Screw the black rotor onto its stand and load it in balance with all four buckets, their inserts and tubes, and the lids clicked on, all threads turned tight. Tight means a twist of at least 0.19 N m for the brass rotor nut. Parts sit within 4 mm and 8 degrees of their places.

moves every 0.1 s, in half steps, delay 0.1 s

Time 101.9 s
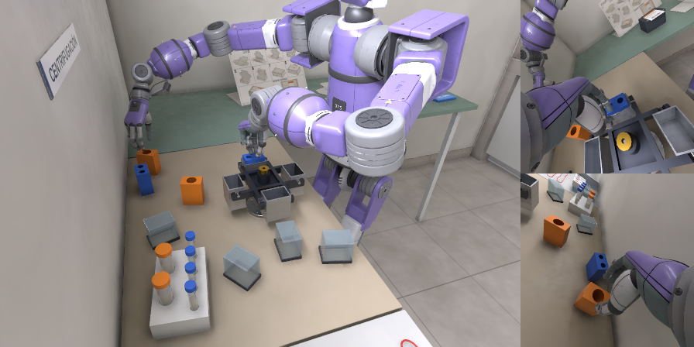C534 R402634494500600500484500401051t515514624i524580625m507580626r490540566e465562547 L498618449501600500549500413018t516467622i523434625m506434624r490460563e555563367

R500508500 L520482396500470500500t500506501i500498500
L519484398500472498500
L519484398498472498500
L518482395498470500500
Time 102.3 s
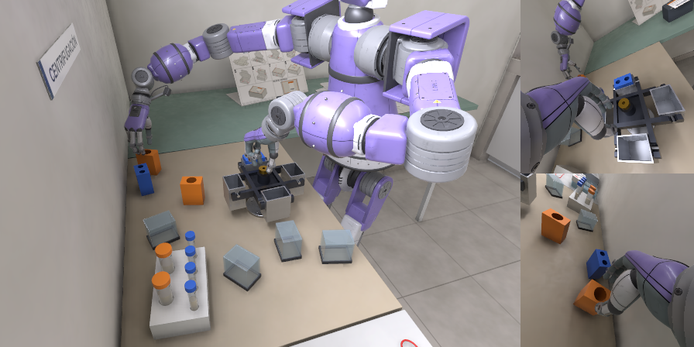C534 R402635494500600500483500401051t515514624i524580625m507580626r490540566e465563547 L502615427501600501567500426033t515477624i524430625m506429625r490459566e576559360

L520482396500470500500
L520482396500470500500
L520482394498470500500e578478498
L520482396498470500500e569478502
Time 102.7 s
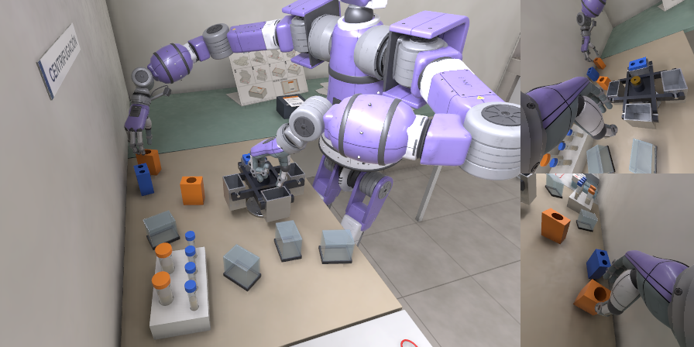C534 R402635494500600500483500401051t515514624i524580625m507580626r490540566e465563547 L507611405500600501582500442033t515478624i524430625m506429625r490459566e594556358

L517482397500472500500
L519484398500472500500
L520484394498470500500
L520482396498470500500
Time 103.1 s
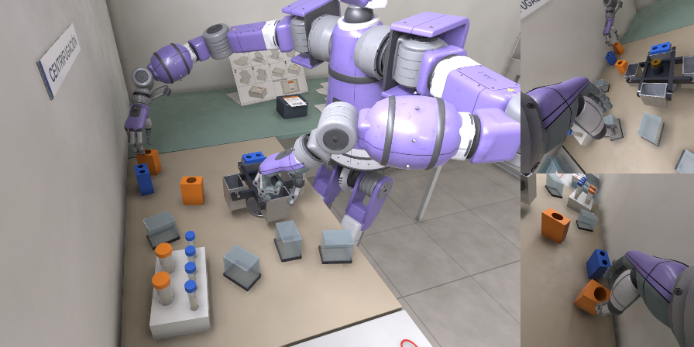C534 R402635494500600500483500401051t515514624i524580625m507580626r490540566e465563547 L511607384500600501592500461033t515478624i524430625m506429625r490459566e606553360

L520482396500470500500
L517482397500470500500
L519484398498470500500
L520482396498470500500
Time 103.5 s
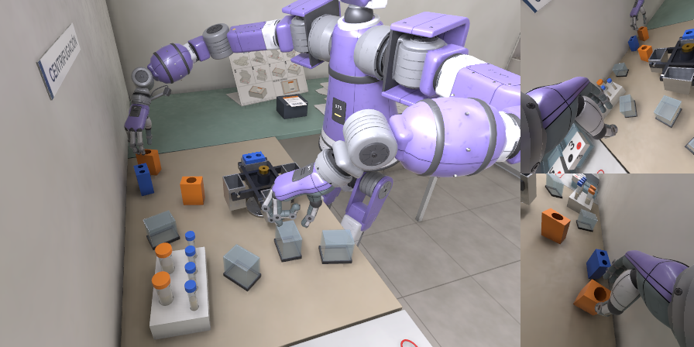C534 R402635494500600500483500401051t515514624i524580625m507580626r490540566e465563547 L515603361500600501598500482033t515478624i524430625m506429625r490459566e613552361

L519482400498472500500
L517484410500474500500
L513488429500480500500
L507494455498488500500
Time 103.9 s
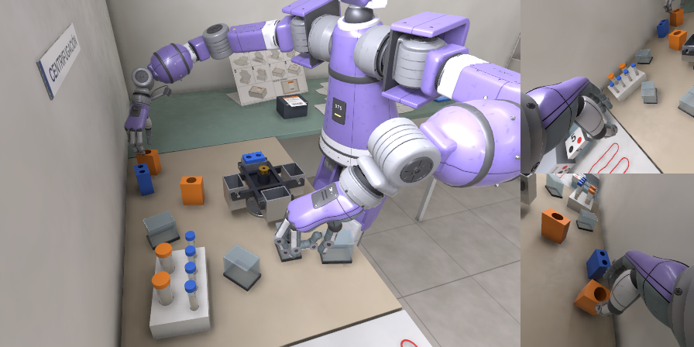C534 R402635494500600500483500401051t515514624i524580625m507580626r490540566e465562547 L519600341500600501600500502033t515478624i524430625m506429625r490459566e614551362

L503496478498494500500
hold
hold
hold
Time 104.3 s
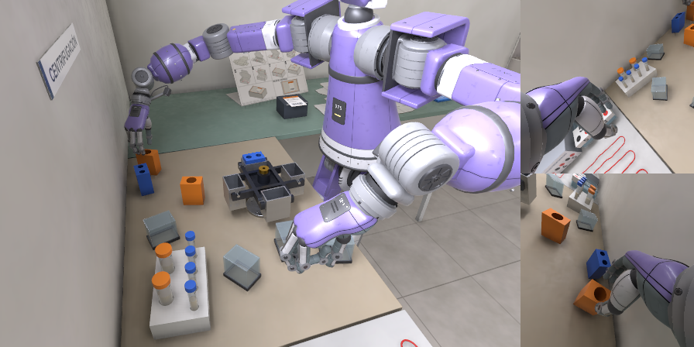C534 R402635494500600500483500401051t515514624i524580625m507580626r490540566e465562547 L520599337500600500600500506033t515478624i524430625m506429625r490459566e614551362

R500504500
R500512502498500498500
R500520502
R500524502t500503500i500497500m500497500
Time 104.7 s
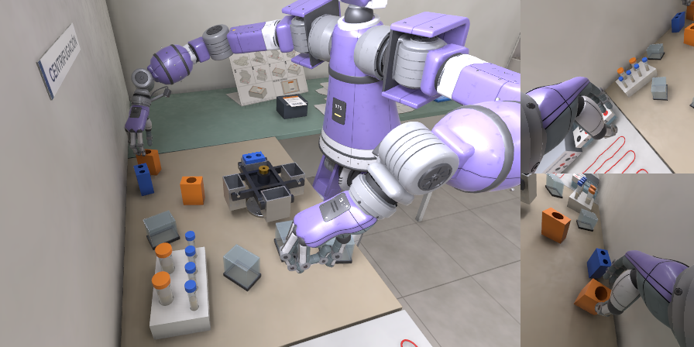C534 R402638494501600500483500401051t515514624i524580625m507580626r490540566e465564546 L520599337500600500600500506033t515478624i524430625m506429625r490459566e614551362

R500522500500502500500t500505500i500495500m500495500
R500518500i500495500m500495500
R500510500t500505500i500495500m500495500
Rt500504500i500495500m500495500
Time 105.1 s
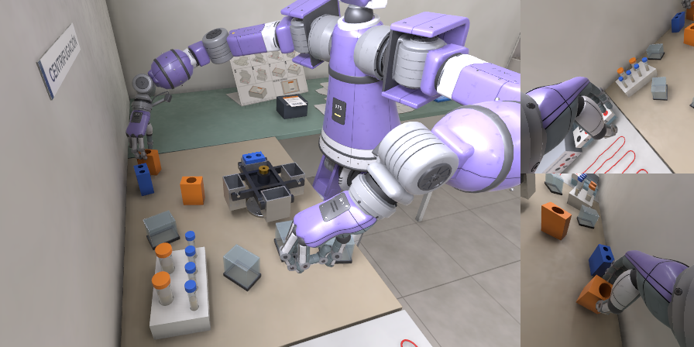C534 R402641494501600500482500402041t515518625i524574626m507574626r490540566e465566545 L520599337500600500600500506033t515478624i524430625m506429625r490459566e614551362

R500500500t500504500i500495500m500495500
Rt500499500i500497500m500499500
Rt500508498i499497499m500497498r500500499
R500498500t501516497i499494499m500494498r500500497
R500496500t502522495i499491498m499491497
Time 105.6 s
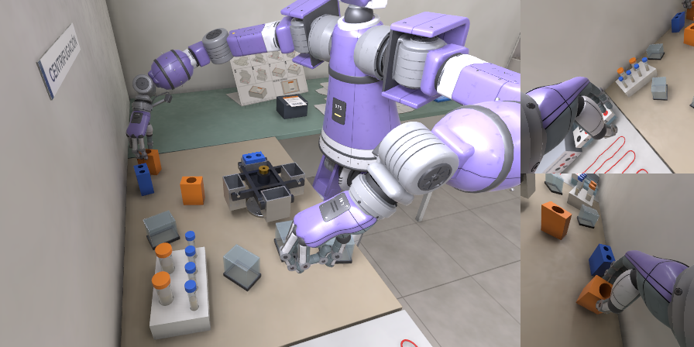C534 R402641494501600500482500402037t515520624i524571625m507572625r490540566e465566545 L520599337500600500600500506033t515478624i524430625m506429625r490459566e614551362

R505486497r500500497
R512476490500504500500t501520495i499489497m499489497r500500497e506474520
R532464476502512502500
R551456462502520502500r500500497
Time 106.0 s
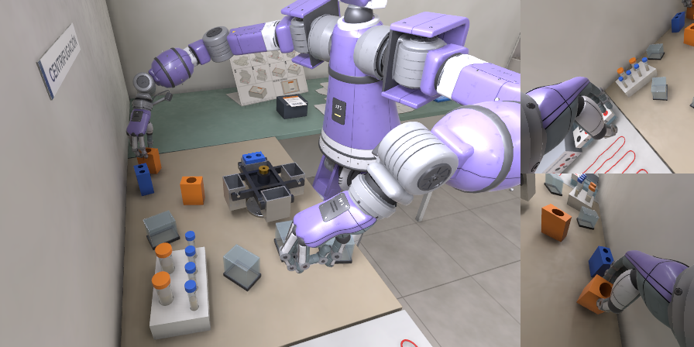C534 R404638493500600500480500402035t515521624i524571625m506571625r490540562e466561550 L520599337500600500600500506033t515478624i524430625m506429625r490459566e614551362

R569454451502526502500 L502502500
R575454444502528502500r500501497
R580456441500530502500
R580458441500530502500
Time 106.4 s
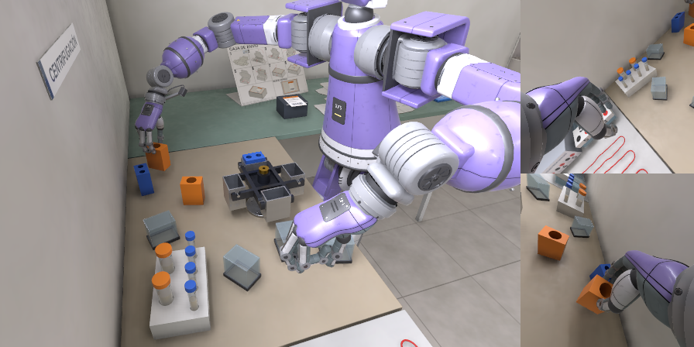C534 R418628483498600502462501407035t515521624i524571625m506571625r490541558e470553558 L520599337500600500600500506033t515478624i524430625m506429625r490459566e614551362

R580458439500530502500r500501498
R580458439502530502500
R580458439502532502500e485486474
R578460439502532502500
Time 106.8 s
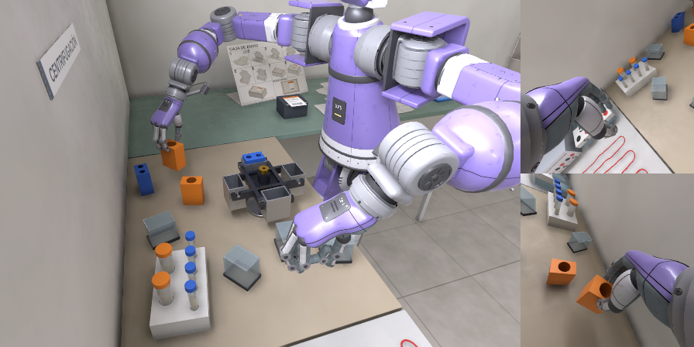C534 R435620470496600503443500418035t515521624i524571625m506571625r490542556e470550557 L520599337500600500600500506033t515478624i524430625m506429625r490459566e614551362

R578464439502532502500
R581468437504532503500
R581470437504532503500
R580470439504532501500e464484390
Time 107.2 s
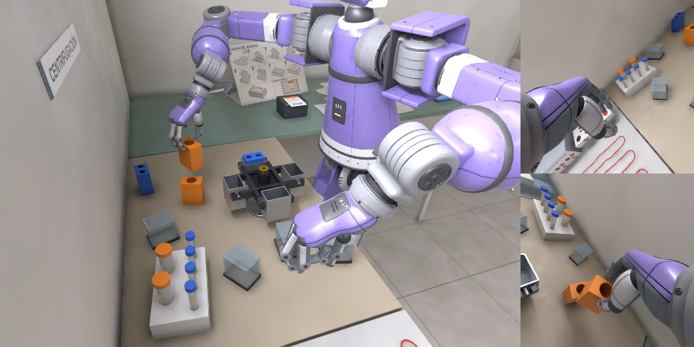C534 R452612457494600506426500433035t515521624i524571625m506571625r490542556e463548543 L520599337500600500600500506033t515478624i524430625m506429625r490459566e614551362

R580474439504532501500e469480373
R581476437504532501500e480484359
R582482438504532501500e492492353
R577488443504530501500e507498360
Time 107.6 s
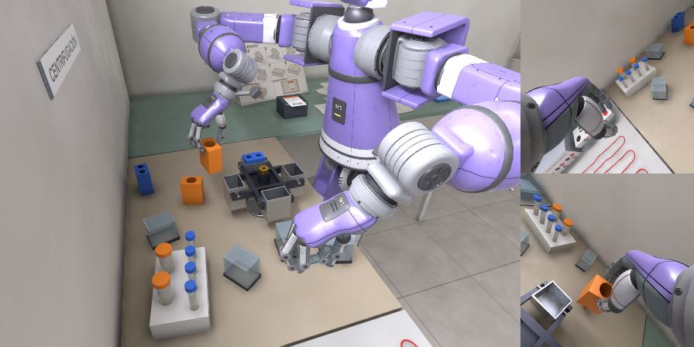C534 R469607445495599509412500452035t515521624i524571625m506571625r490542556e458545515 L520599337500600500600500506033t515478624i524430625m506429625r490459566e614551362

R563500454504526501500e512504384
R544508466502518500500e516496415 Le500492500
R522514484e511492455
R507512495500502500500e508488481
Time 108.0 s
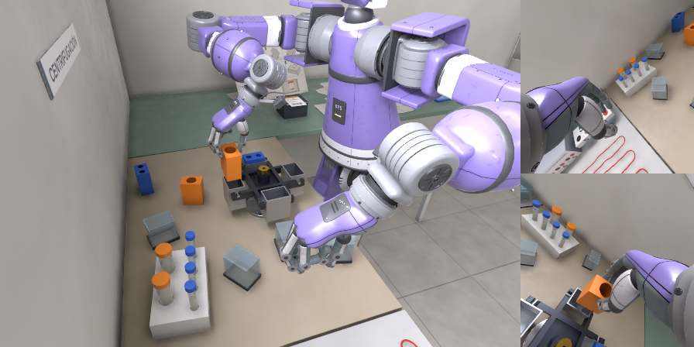C534 R481607436496599512406501467035t515521624i524571625m506571625r490542556e461544496 L520599337500600500600500506033t515478624i524430625m506429625r490459566e614550362

R500508500
R500502500500500500500
R500500500
hold
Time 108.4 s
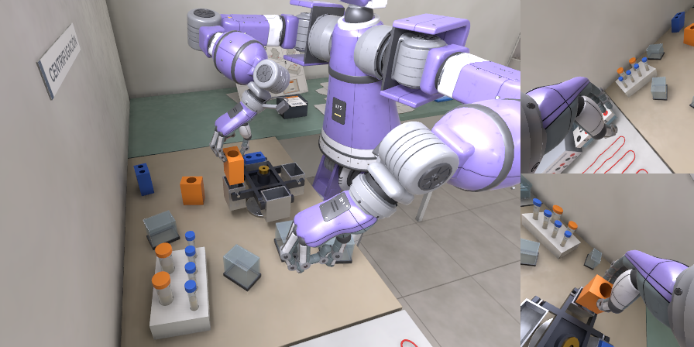C534 R481609436496599512406501467035t515521624i524571625m506571625r490542556e461544496 L520599337500600500600500506033t515478624i524430625m506429625r490459566e614550362

R500502500
R498512500502502500500
R498522498
R501518496
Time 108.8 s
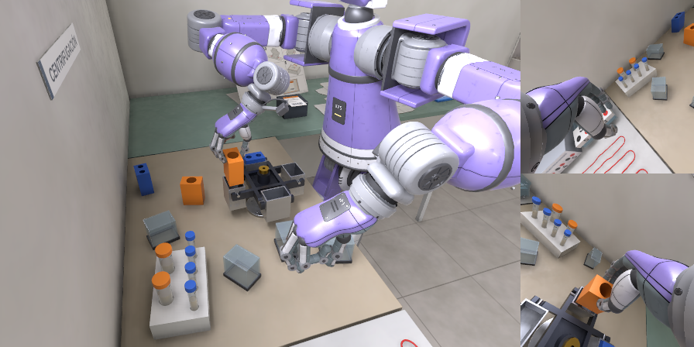C534 R481611436496599513405501468035t515521624i524571625m506571625r490542556e461545495 L520599337500600500600500506033t515478624i524430625m506429625r490459566e614550362

R500508498496500499500
R496508507486500497500
R494512517479500494500
R494522517483500494500
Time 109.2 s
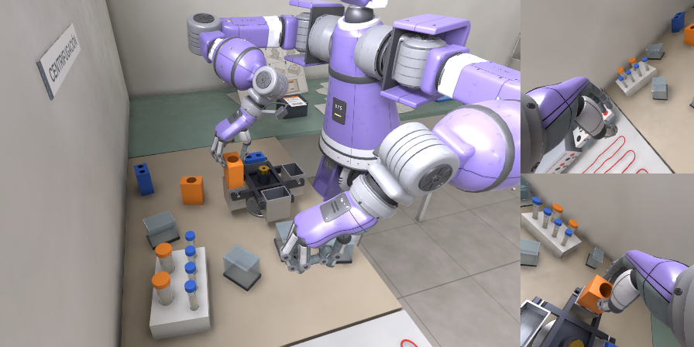C534 R481614436499600505405500468035t515521624i524571625m506571625r490542556e460548500 L520599337500600500600500506033t515478624i524430625m506429625r490459566e614550362

R496532511491500496500
R499542504496500499500e498522508
R502546500498500500500e500522498
R502546500e503526495
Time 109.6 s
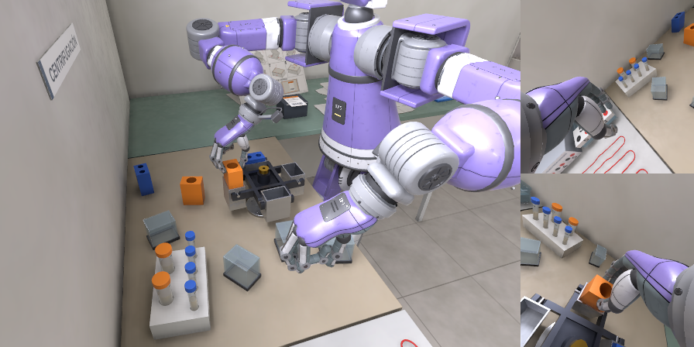C534 R480622438500600501405500468035t515521624i524571625m506571625r490542556e459553503 L520599337500600500600500506033t515478624i524430625m506429625r490459566e614550362

R500546500e503528495
R500536500e503520496
R500524500
R500510500
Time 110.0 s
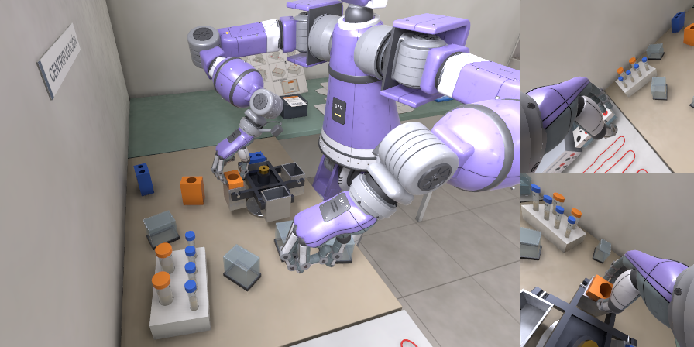C534 R480629438500600501405500468035t515521624i523571625m506571625r490542556e460557502 L520599337500600500600500506033t515478624i524430625m506429625r490459566e614550362

hold
hold
hold
hold
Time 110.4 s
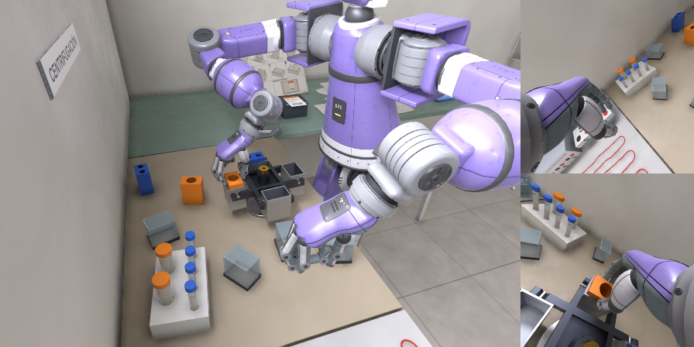C534 R480630438500600500405500468035t515521624i523571625m506571625r490542556e460557502 L520599337500600500600500506033t515478624i524430625m506429625r490459566e614550362

hold
Rt501515497i499493499m500493498r500501500
R500500500t500504500i500498500m500498500r500501500
Rt500499500i500501500m500501500r500499500
R500496500t500499500i500501500m500501500r500499500
R498484502500502500500t500499500i500502500m500502500
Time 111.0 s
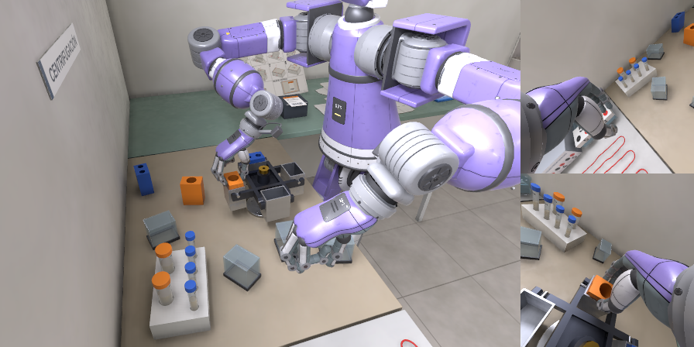C534 R480629438500600501405500468038t515519624i524572625m506572625r490542556e460557502 L520599337500600500600500506033t515478624i524430625m506429625r490459566e614550362

R491470504500506500500t500501500i500500499m499500500
R469460514498516500500t500497500i500503500m500503500
R446458523496530499500t500492500i500509500m500510500r500499504
R420476532494544499500t500486500i500515501m501515500r500499505e493484545
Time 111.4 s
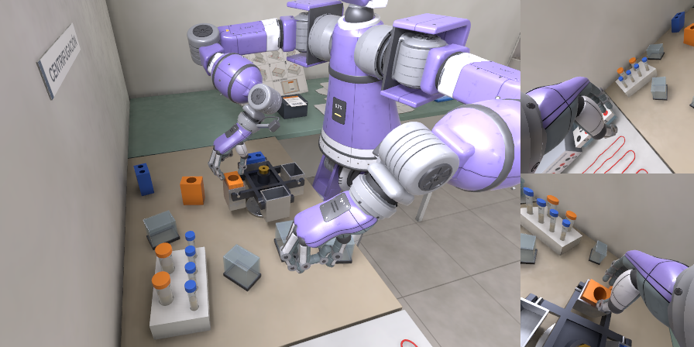C534 R476623440500600500403500476042t515518624i524574625m506574625r490542556e459554507 L520599337500600500600500506033t515478624i524430625m506429625r490459566e614550362

R404498539494554499500t500487500i500514500m500515500r500499508e495494546
R395512543494558501500i500509500m500509500e497506542
R393512543493560503500m500504500r500500504e500510537
R395516545493560503500r500500502e500512529
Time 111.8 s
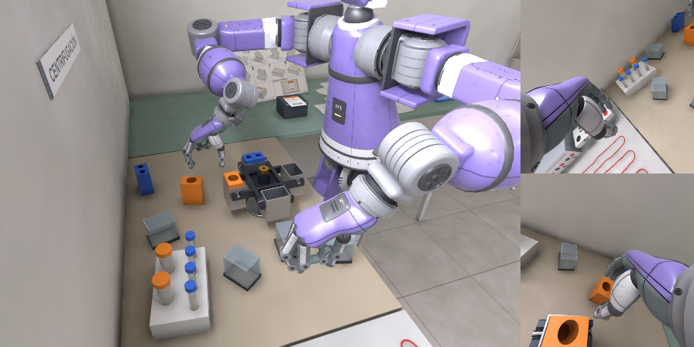C534 R456622447500600495401500515071t515504625i524590626m506590625r490540564e458554516 L520599337500600500600500506033t515478624i524430625m506429625r490459566e614550362

R397516544493558503500e500512518
R395518545493560505500e502514511
R395514541494558507500e502514500
R397516542495558505500e502514490
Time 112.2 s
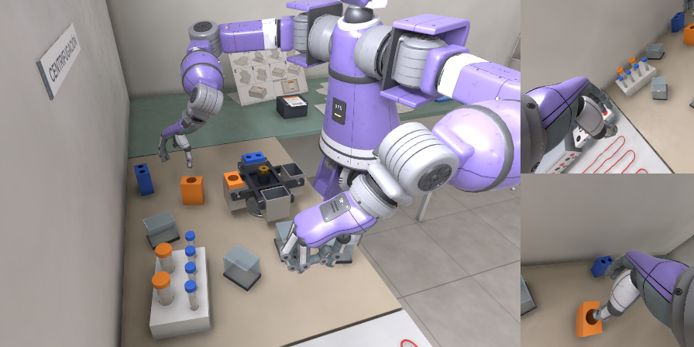C534 R433626457494599491417501556073t515503624i524590626m506591625r490540566e459556519 L520599337500600500600500506033t515478624i524430625m506429625r490459566e614550362

R400518540495558505500e500516480
R402516537496556507500
R415520535498548508500
R442524525499534506500
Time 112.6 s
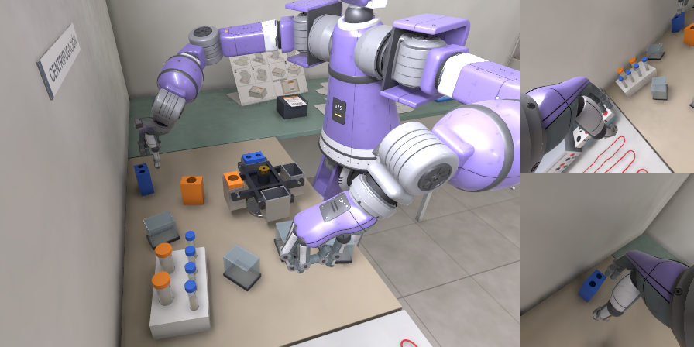C534 R412629465487599492447500585073t515503624i524590626m506591625r490540566e459561513 L520599337500600500600500506033t515478624i524430625m506429625r490459566e614550362

R467526511497518504500
R487524503
R496516499500502502500
hold
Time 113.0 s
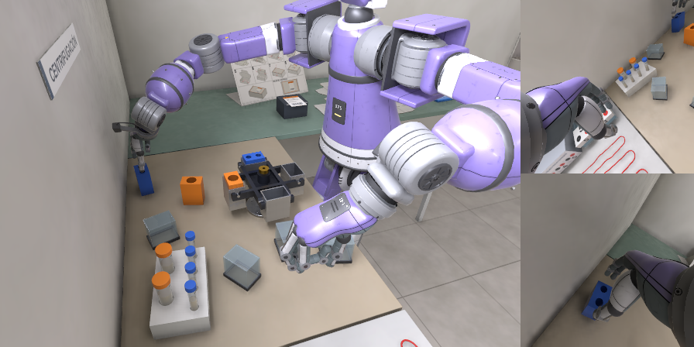C534 R405634468485598492458501591073t515503624i524590626m506591625r490540566e460564509 L520599337500600500600500506033t515478624i524430625m506429625r490459566e614550362

hold
hold
R500506500
R500512500502498500500
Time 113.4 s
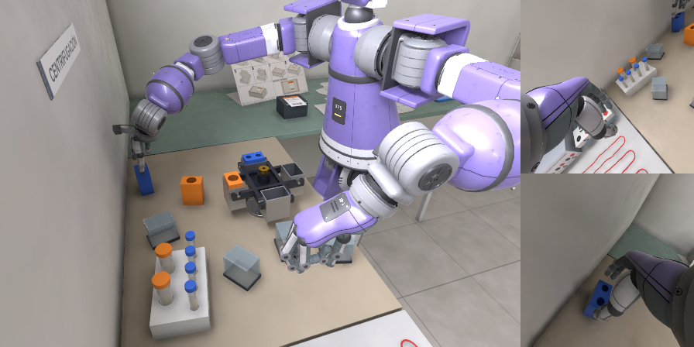C534 R405635467484598492458500591073t515503624i524590626m506591625r490540566e460564509 L520599337500600500600500506033t515478624i524430625m506429625r490459566e614550362

R500520500
R500524500t500502500i500498500m500497500
R500524500t500504500i500496500m500495500
R500518500t500504500
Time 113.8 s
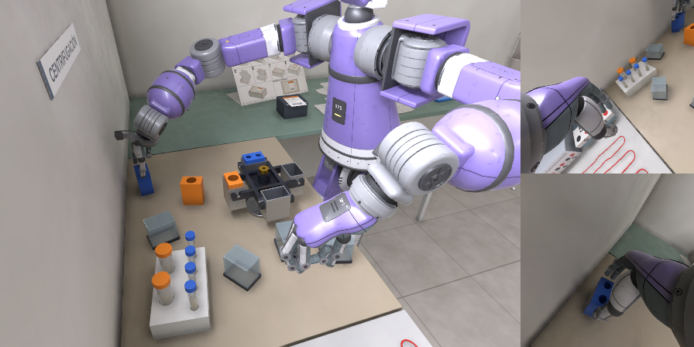C534 R405640468484598493457499590069t515505624i524589626m506588625r490540566e460567508 L520599337500600500600500506033t515478624i524430625m506429625r490459566e614550362

R500510500t500504500i500496500m500495500
Rt500504500i500496500m500495500
Rt500504500i500496500m500495500
Rt500504500i500496500m500499500
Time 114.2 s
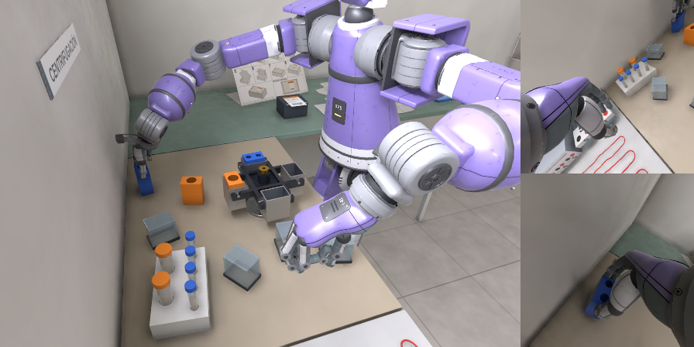C534 R405641468484598493457499590060t515508624i524584626m506583626r490540566e461568507 L520599337500600500600500506033t515478624i524430625m506429625r490459566e614550362

Rt500499500i500496500
R500498500t500507500i500498500m500496499
R500494498t501515499i500494499m500492498r500500497
R505484497500498500500t501523498i499492499m500490498
R515472495500494500500i499491499r500500497e495476515
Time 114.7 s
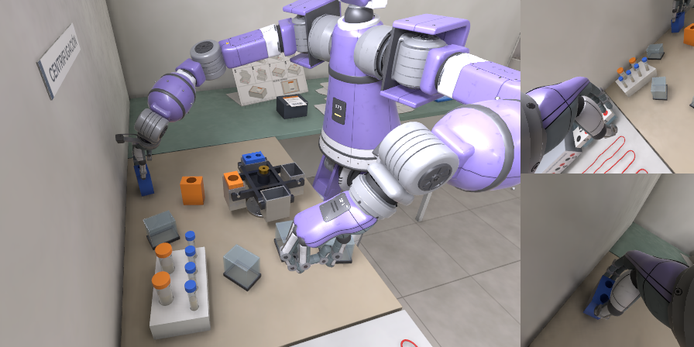C534 R405641467484598493457499590058t515509625i524582625m506582625r490540564e460567508 L520599337500600500600500506033t515478624i524430625m506429625r490459566e614550362

R536452485498486498500t501522497i499490499m500489498r500500497
R556438475498476498500i499489499
R572430470498470498500r500500497
R579428465496468497500
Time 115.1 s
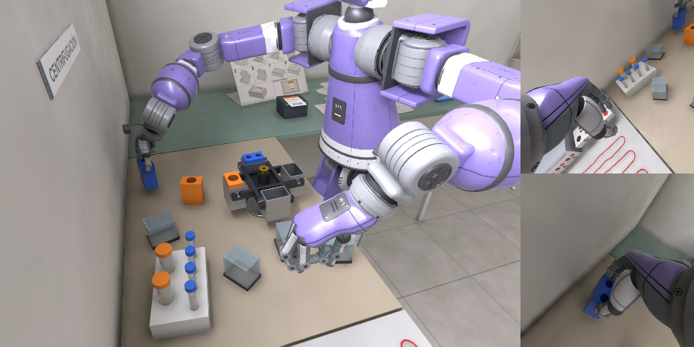C534 R414630463486598490446500584057t515510625i523582625m506582625r490541561e459559515 L520599337500600500600500506033t515478624i524430625m506429625r490459566e614550362

R581432464496466497500r500501497
R585438463499464496500e497464516
R588450461499464496500e497468504
R592458460497462495500r500501498e498478498
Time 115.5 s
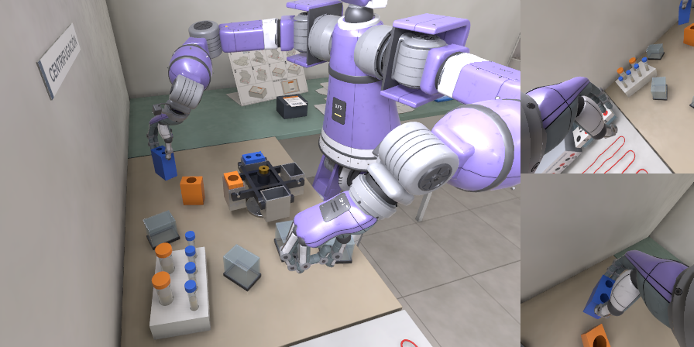C534 R432616456490598485427503568057t515510624i523582625m506582625r490541557e458552519 L520599337500600500600500506033t515478624i524430625m506429625r490459566e614550362

R594464458497462495500e500484492
R595468456499460496500e500484482
R595472456499460496500e501486474
R595476456499460496500e500488469
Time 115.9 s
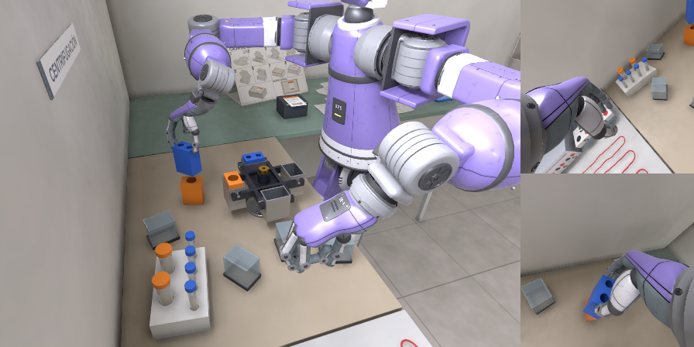C534 R452609447497598482410506544057t515510624i523582625m506582625r490542556e458549515 L520599337500600500600500506033t515478624i524430625m506429625r490459566e614550362

R593480458499462496500e501490464
R595484456499462494500e503492456
R595488456499460494500e504494452
R595494456499460494500e507496446
